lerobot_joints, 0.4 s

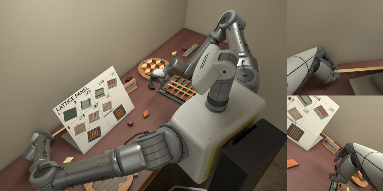R joints 88 63 -125 122 10 -42 112, 594 -193 924, 5 1 -100, 96 26 5, 25, tips 14 22 134, 17 79 135, 7 47 80, -11 43 71. L joints 39 64 -60 72 115 -13 13, 720 455 821, 22 -62 -75, -96 -29 -4, 0, tips 16 -38 134, 20 -60 136, 7 -48 70, -10 -44 62. Torso joints 775. Base. Camera -250 513 1966, 57 -41 -71, -60 -80 -2
{"right_j1.pos": 88.2, "right_j2.pos": 63.1, "right_j3.pos": -125.5, "right_j4.pos": 121.9, "right_j5.pos": 10.0, "right_j6.pos": -42.1, "right_j7.pos": 111.9, "right_grip.pos": 24, "right_thumb_x.pos": 13.9, "right_thumb_y.pos": 22.1, "right_thumb_z.pos": 134.0, "right_index_x.pos": 16.6, "right_index_y.pos": 79.3, "right_index_z.pos": 135.4, "right_middle_x.pos": 7.1, "right_middle_y.pos": 46.7, "right_middle_z.pos": 80.0, "right_ring_x.pos": -10.8, "right_ring_y.pos": 43.0, "right_ring_z.pos": 71.3, "left_j1.pos": 38.5, "left_j2.pos": 63.8, "left_j3.pos": -59.8, "left_j4.pos": 71.5, "left_j5.pos": 114.9, "left_j6.pos": -12.7, "left_j7.pos": 13.0, "left_grip.pos": 0, "left_thumb_x.pos": 16.5, "left_thumb_y.pos": -37.8, "left_thumb_z.pos": 134.0, "left_index_x.pos": 20.4, "left_index_y.pos": -59.8, "left_index_z.pos": 135.8, "left_middle_x.pos": 7.1, "left_middle_y.pos": -47.5, "left_middle_z.pos": 69.9, "left_ring_x.pos": -10.4, "left_ring_y.pos": -44.3, "left_ring_z.pos": 62.0, "t1.pos": 774.8, "forward.pos": 0.0, "left.pos": 0.0, "turn_left.pos": 0.0}

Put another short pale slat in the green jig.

{"right_j1.pos": 88.2, "right_j2.pos": 63.0, "right_j3.pos": -125.5, "right_j4.pos": 121.8, "right_j5.pos": 10.0, "right_j6.pos": -42.1, "right_j7.pos": 111.9, "right_grip.pos": 24, "right_thumb_x.pos": 14.4, "right_thumb_y.pos": 22.2, "right_thumb_z.pos": 134.0, "right_index_x.pos": 16.6, "right_index_y.pos": 79.4, "right_index_z.pos": 135.3, "right_middle_x.pos": 7.1, "right_middle_y.pos": 46.6, "right_middle_z.pos": 79.4, "right_ring_x.pos": -10.8, "right_ring_y.pos": 43.0, "right_ring_z.pos": 71.4, "left_j1.pos": 41.4, "left_j2.pos": 69.2, "left_j3.pos": -67.4, "left_j4.pos": 70.0, "left_j5.pos": 107.2, "left_j6.pos": -13.7, "left_j7.pos": 16.4, "left_grip.pos": 0, "left_thumb_x.pos": 19.5, "left_thumb_y.pos": -57.3, "left_thumb_z.pos": 127.0, "left_index_x.pos": 21.3, "left_index_y.pos": -40.2, "left_index_z.pos": 127.1, "left_middle_x.pos": 7.1, "left_middle_y.pos": -48.0, "left_middle_z.pos": 68.2, "left_ring_x.pos": -11.4, "left_ring_y.pos": -45.5, "left_ring_z.pos": 60.6, "t1.pos": 775.0, "forward.pos": 0.0, "left.pos": 0.1, "turn_left.pos": 0.0}
